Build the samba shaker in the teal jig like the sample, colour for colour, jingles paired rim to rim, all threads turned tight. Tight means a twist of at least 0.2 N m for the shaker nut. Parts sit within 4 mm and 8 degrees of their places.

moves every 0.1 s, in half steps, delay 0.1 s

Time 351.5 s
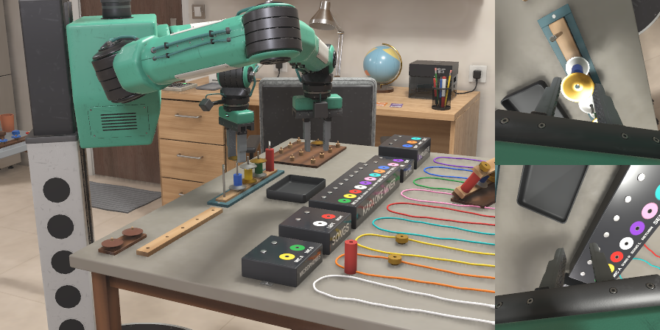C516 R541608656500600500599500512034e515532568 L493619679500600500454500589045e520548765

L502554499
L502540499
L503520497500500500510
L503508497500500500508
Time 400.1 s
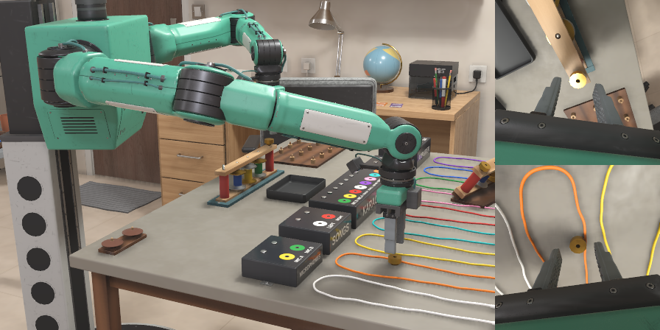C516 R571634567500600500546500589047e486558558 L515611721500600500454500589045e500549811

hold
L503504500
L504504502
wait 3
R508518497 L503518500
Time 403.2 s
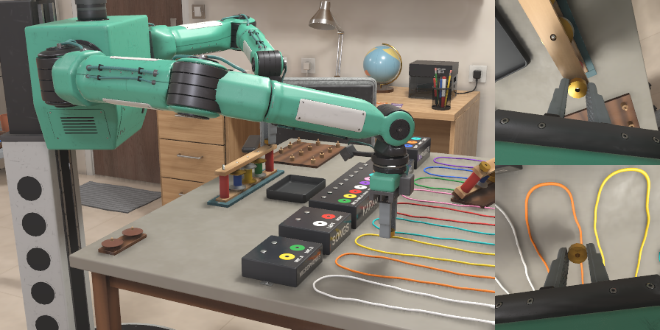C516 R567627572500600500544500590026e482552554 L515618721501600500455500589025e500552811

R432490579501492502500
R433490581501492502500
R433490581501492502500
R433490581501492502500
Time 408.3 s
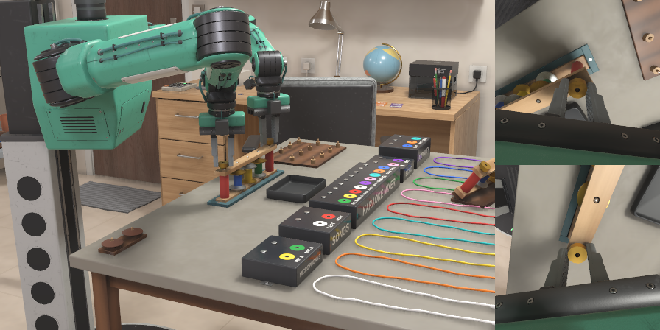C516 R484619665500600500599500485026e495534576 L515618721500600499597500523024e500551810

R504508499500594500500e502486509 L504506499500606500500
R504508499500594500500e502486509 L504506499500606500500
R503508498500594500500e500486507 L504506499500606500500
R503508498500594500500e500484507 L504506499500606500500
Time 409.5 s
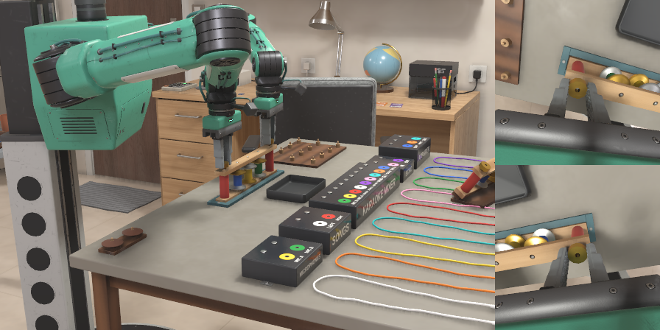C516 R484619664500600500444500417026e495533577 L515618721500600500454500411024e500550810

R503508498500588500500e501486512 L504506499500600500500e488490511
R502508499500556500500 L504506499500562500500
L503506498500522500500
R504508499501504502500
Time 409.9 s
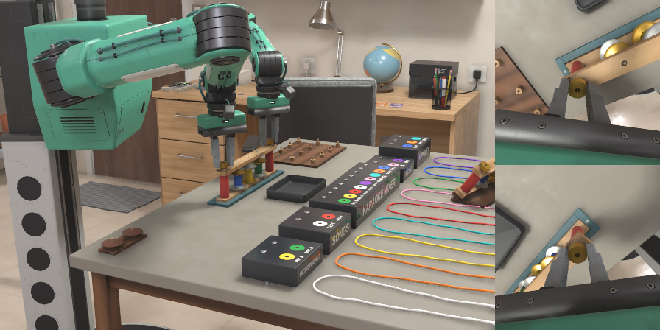C516 R484619664500600500408500461026e495533577 L515618722500600500409500459024e500549810

hold
R503508498500502500510 L503506498500500500512
hold
hold
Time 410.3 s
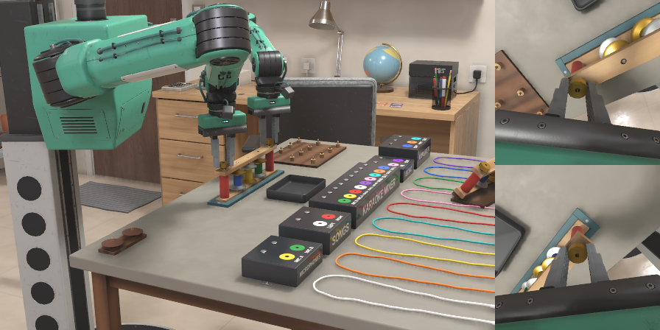C516 R484619664500600500407500463036e495533577 L515619722500600500408500461036e500549810

L502502499
R500502500500492500500 L502502499500492500500
R501502502500458500500 L502502499500456500500
R503502500500422500500 L503502498500416500500
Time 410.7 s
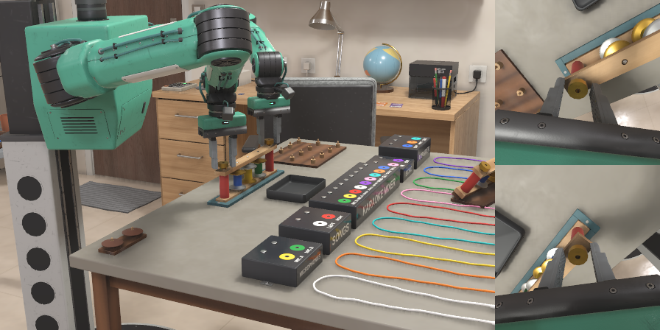C516 R484620664500600500408500461036e495533577 L515619722500600500409500459036e500549810

R504502499500404500500e500486507 L503502498500398500500e490492510
R503502498500402500500 L503504498501396502500
R502502499500402500500 L502504499501396502500
R502504499500402500500e500488507 L502504499500396500500e490492510
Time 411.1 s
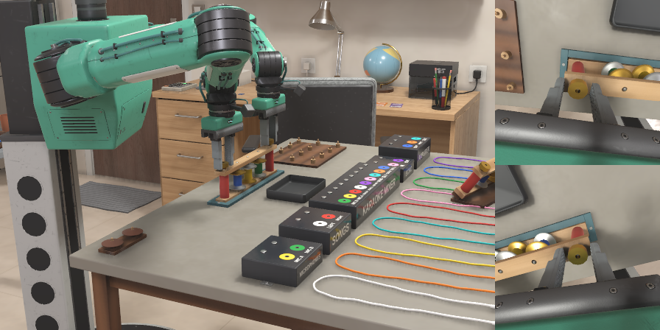C516 R484619664500600500450500413036e495534577 L515619722500600500457500410036e500550810

R504502499500402500500 L503502498500396500500
R503502500500402500500 L503502498500396500500
R502502499500402500500e500488507 L503502498500396500500
R503502498500400500500 L502502499501396502500e490492510
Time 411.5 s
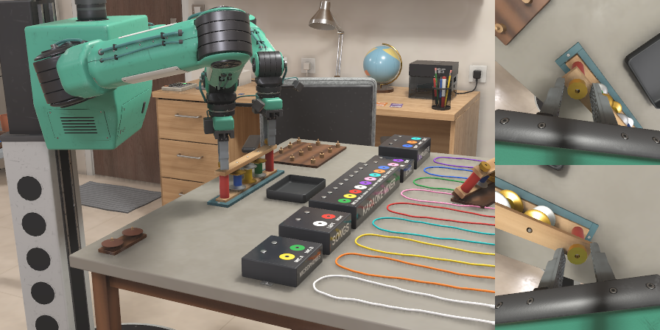C516 R484619665500600500522500402036e495534577 L515619722500600499533499406036e500550810

R503502498500400500500 L502502499501396502500
R503504500500402500500e502488506 L503502498500396500500
R503504500500402500500 L503502498500396500500
R502502499500402500500 L503502498500396500500e490492510
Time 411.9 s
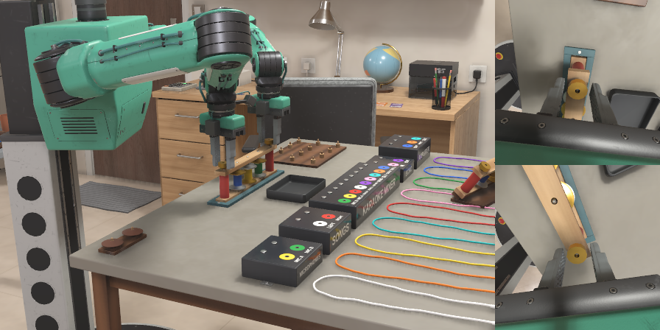C516 R484619664500600500582500443036e495535576 L515619722500600499590500457036e500551810

R503502498500402500500 L503504498501396502500
R503502498500402500500e500486510 L502502496501396502500
R503504500500402500500 L503502498500396500500
R503502500500402500500 L502502499500396500500e488492511
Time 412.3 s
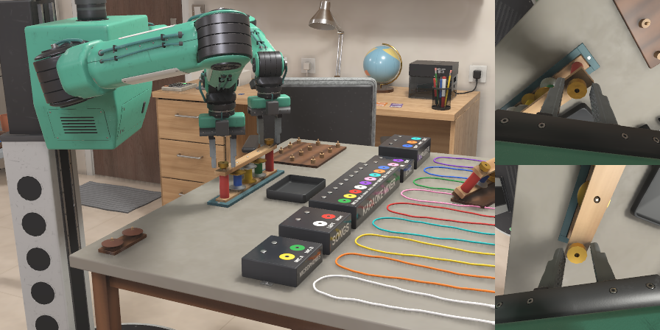C516 R484619664500600500599500514036e495535576 L515619722500600500594500533036e500551810

R502502499500402500500e500488507 L502504499500396500500
R503502498500400500500 L503502498500396500500
R503502498500400500500 L503502498501396502500
R502504499498402501500e502488509 L502504499501396502500
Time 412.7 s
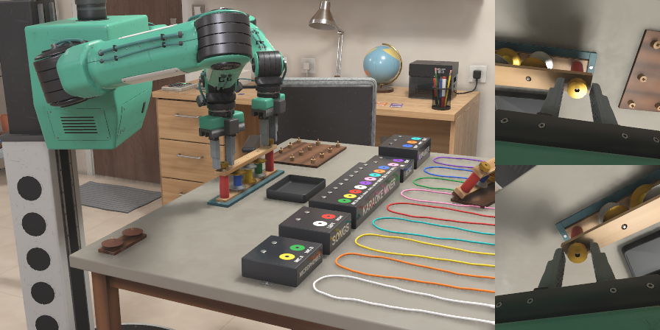C516 R484619664500600500563500577036e495535576 L515618722501600499544500590036e500551810

R503502500498402501500 L503504498500396500500
R503502500500402500500e502486509 L502502499500396500500e486492511
R502502499501402502500 L502502499500396500500
R502502499500402500500 L503502498500396500500
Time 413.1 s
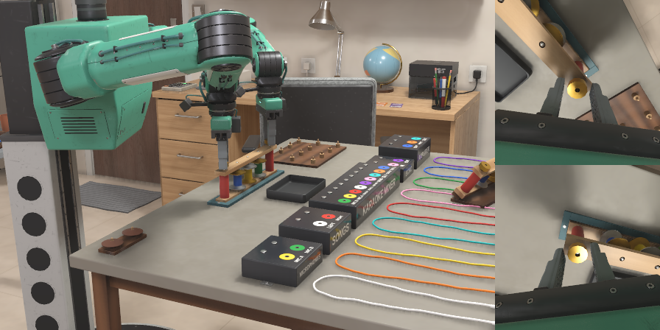C516 R484619664500600500495500600036e495536576 L515619722500600500467500594036e500552811

R503502500500402500500e502486509 L503502498500396500500e490492510
R503502500500408500500 L503502498500402500500
R502502499500442500500 L503502498500440500500
R502504499 L502504499500478500500
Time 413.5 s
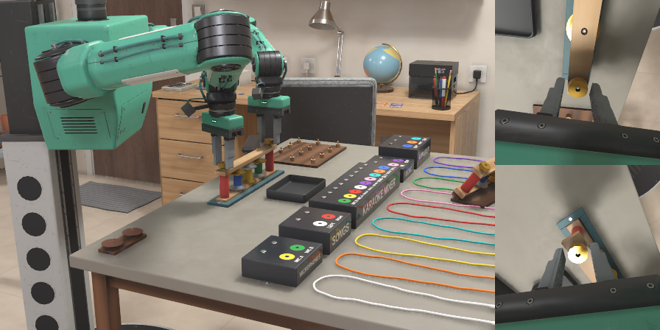C516 R484619665500600500430500571036e495536576 L515618722500600500411500545036e500552811

hold
R504502499500500500477 L503502498501500502476
hold
L503502498500502500500
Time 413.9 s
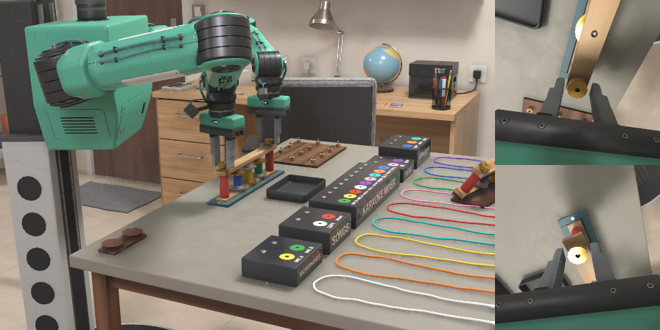C516 R484619664500600500424500565026e495536576 L515618722500600500407500536025e500552810

hold
R502504499500506500500 L502502499500508500500
R502504499500542500500 L503502498500544500500
R503504498500578500500e500482510 L503502498500582500500e493488510
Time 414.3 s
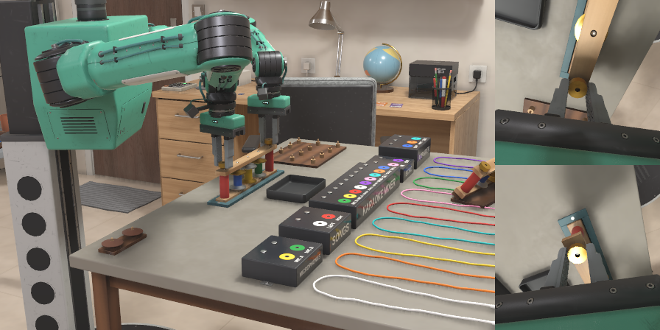C516 R484619664500600500425500566025e495536576 L515619722500600500408500539024e500552811

R504502499501594502500 L503502498500600500500
R504502499501598502500 L503502498500604500500
R503504498500600500500e502482509 L502502499500604500500e487488510
R503504498500600500500 L502502499500604500500
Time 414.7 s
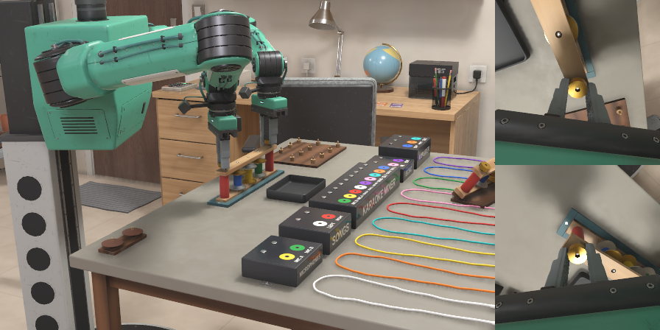C516 R484619664499600500480500598024e495536576 L515619722500600500454500589024e500552810

R503504498500598500500 L502502499500604500500
R503504498500598500500e499486506 L502502499500604500500e493490510
R503502498502600499500 L502502499500604500500
R503502498502600499500 L502502499500606500500
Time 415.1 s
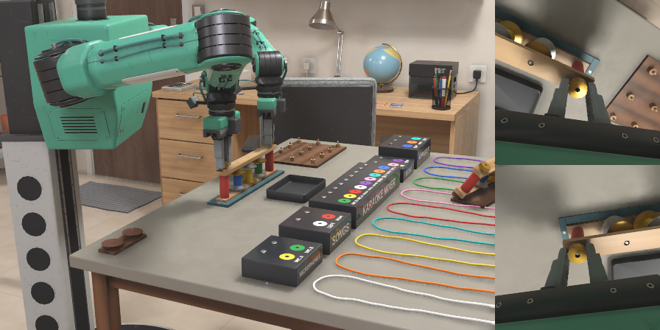C516 R484619665499600500552501585024e495535576 L515619721500600499529501596024e500551810

R503502498500598500500e499484506 L502502499500606500500e493488510
R503504498500598500500 L503502500500604500500
R503504498500600500500e500482510 L503502500500604500500
R503504498500600500500 L503502500502604499500
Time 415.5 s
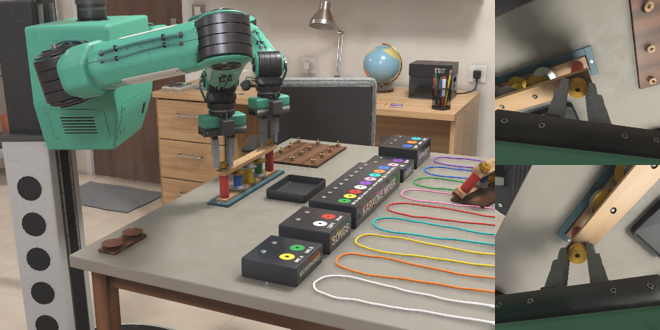C516 R484619665500600500596500528024e495535576 L515619721500600499589500546024e500551810

R503502498500600500500 L503502500502604499500e492488506
R503502498500598500500 L504502499500604500500
R503502498500598500500e499482506 L504502499500604500500
R503504498500600500500 L504502499500604500500
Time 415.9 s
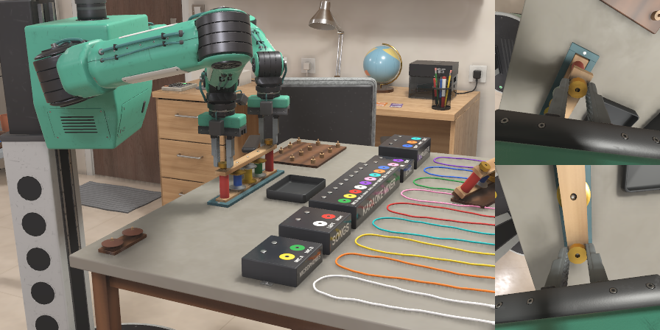C516 R484619665499600500589500455024e495535577 L515619721500600499595500470024e500551810

R503502498500600500500 L504502499500604500500e490486510
R503502498500598500500 L504502499500604500500
R503502498500598500500e500480510 L504502499499606498500
R503504498500598500500 L503502500499606498500
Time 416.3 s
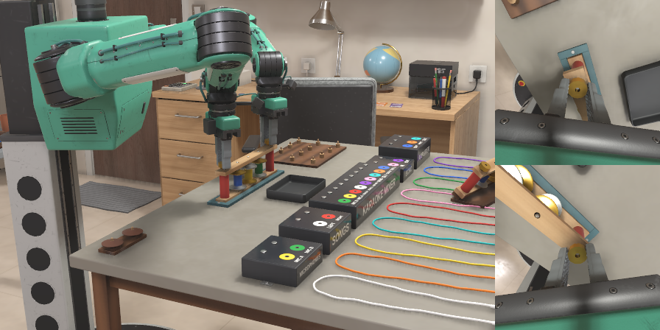C516 R484619665499600500535500406024e495535576 L515619721499600500547500412024e500550810

R502504499500598500500 L503502500500604500500
R503502498500600500500e500482510 L502502499500604500500e487488510
R503502498500600500500 L503502498500604500500
R503502498500598500500 L503502498500604500500
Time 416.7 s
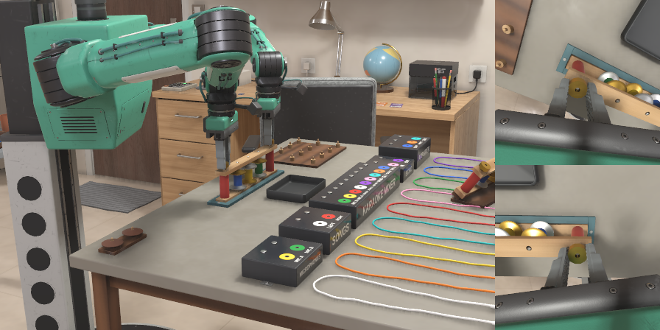C516 R484619665499600500462500407024e495534577 L515619722500600500470500405024e500550810

R502502499500598500500e500482510 L503502498499604498500e488490511
R502502499500592500500 L502502499500598500500
R503502498500558500500 L502502499500562500500
hold
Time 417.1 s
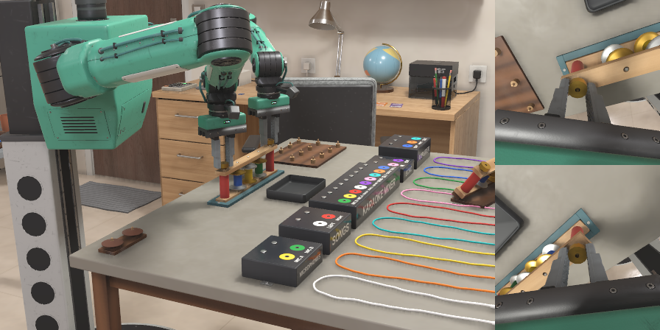C516 R484619665500600500410500455024e495533577 L515619722500600500412500452024e500549810

R503502498500504500500
L503502498500500500500
hold
R503502498500498500512 L503502498500500500512
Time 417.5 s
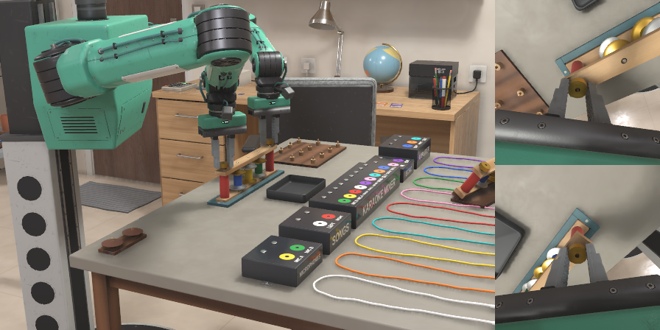C516 R484619664500600500407500464024e495533577 L515619722500600500408500461024e500549810

hold
hold
hold
R503504500500494500500 L502502499500492500500
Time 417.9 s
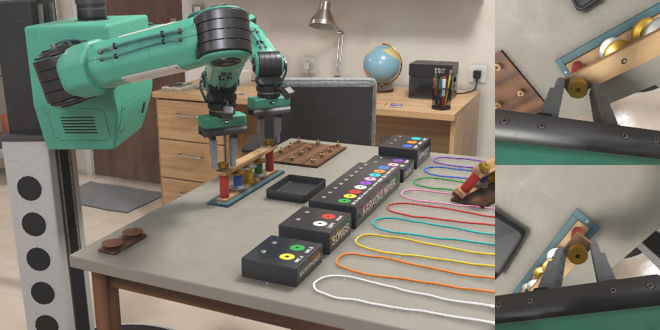C516 R484619664500600500407500464036e495533577 L515619722500600500408500461036e500549810

R503504500500456500500 L503502498500456500500
R502502499500418500500e500484510 L503504498500418500500e492492509
R502502499500400500500 L503504498500400500500
R503502500500396500500 L502502499500396500500
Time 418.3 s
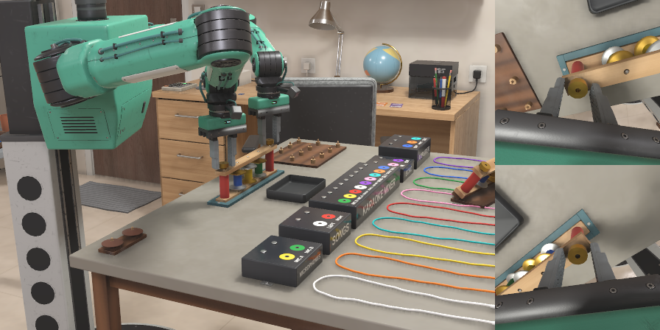C516 R484619664500600500429500430036e495533577 L515619722500600500432500427036e500550810

R503502500500396500500e500488507 L502502499501396502500e490494510
R503502500500396500500 L503502498501396502500
R502502499500396500500e500486507 L502502496500396500500
R503502498500396500500 L502504499500396500500
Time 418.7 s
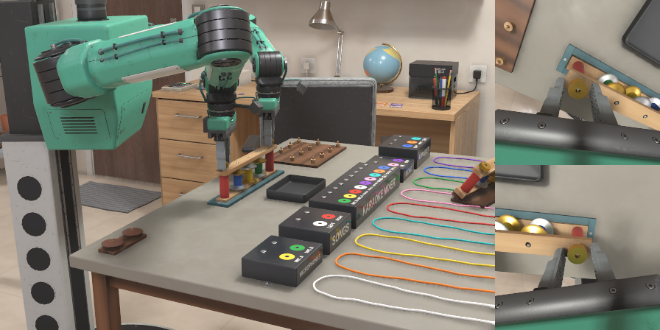C516 R484619665500600500490500401036e495534577 L515619722500600500494500400036e500550810

R503502498500396500500 L502504499500396500500e490492507
R503504500501396502500 L503502498501396502500
R502504499501396502500e500486510 L503500498501396502500
R503502498500396500500 L503502498500396500500
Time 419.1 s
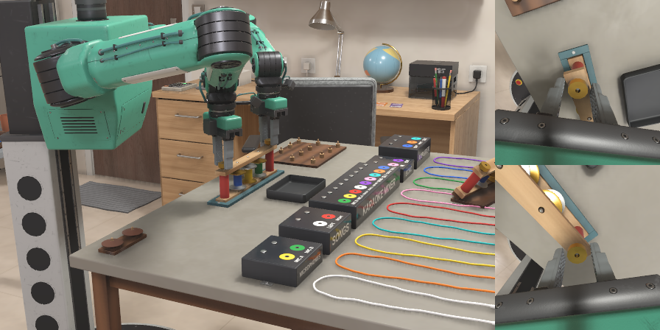C516 R484619665500600500563500422036e495535576 L515619722500600500566500425036e500550810

R502502499500394500500 L503502498500396500500e490490510
R503502500500394500500 L502504499500396500500
R504502499500396500500 L503502498500396500500
R503504498500396500500e499488506 L503502498501396502500
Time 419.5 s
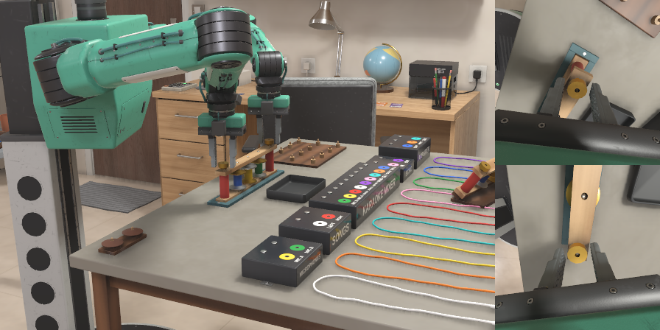C516 R484619664500600500600500491036e495535577 L515619722500600499600500493036e500550810

R502504499500396500500 L503502498501396502500e492492509
R502502499501396502500 L502504499500396500500
R503500500501396502500 L502502499500396500500
R502502499500396500500e500488507 L503502498500396500500e492494509
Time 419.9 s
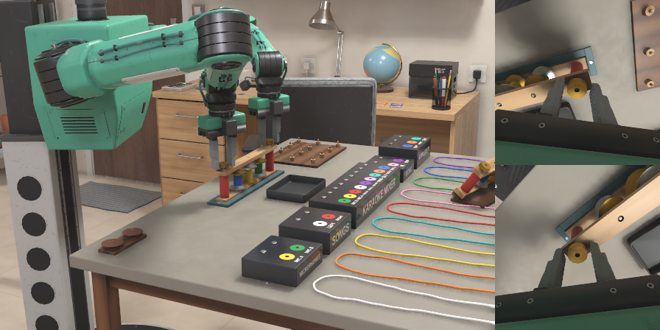C516 R484619664500600500577500564036e495535576 L515619722500600500575500566036e500551811

R502504499500396500500 L503504498501396502500
R502504499500396500500e502486509 L503504498501396502500
R504502499500396500500 L503502498500396500500
R504502499500396500500 L500502497500396500500e488492514
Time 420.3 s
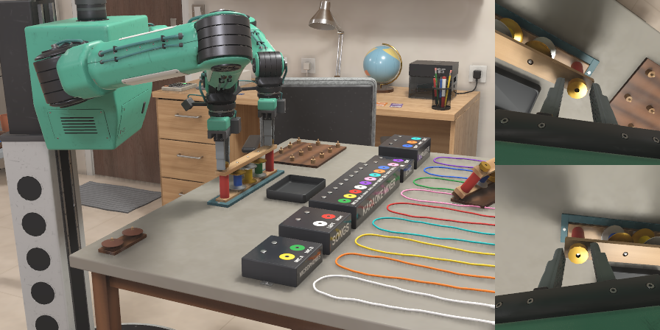C516 R484619664500600500510500600036e495536576 L515619722500600500507500600036e500552810

R502504499500396500500e500488507 L500502497500396500500
R502502499500396500500 L503502498500396500500
R503502500500396500500 L503502498500396500500
R503504500500404500500e502486509 L502504499500402500500
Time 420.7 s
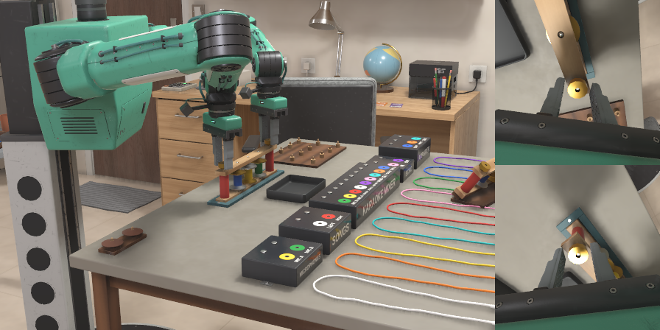C516 R484619664500600500437500577036e495536576 L515619721500600500434500575036e500552810

R504502499500440500500 L503502498500438500500
R502502499500478500500
R502502499
R502502499500500500476 L502504499500500500476
